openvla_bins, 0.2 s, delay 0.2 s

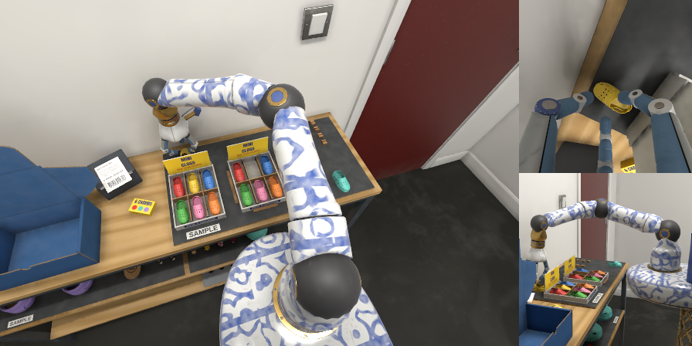R -263 -89 863, -3 44 90, 21 88 -42, 40, tips 0 -28 147, 25 14 146, -24 14 146. Base. Head -17 56. Camera 733, 0 -56 -83

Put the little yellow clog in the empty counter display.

128 132 135 128 128 128 58 128 127 128 128 128 128 127 128 128 128 128 128 128 128
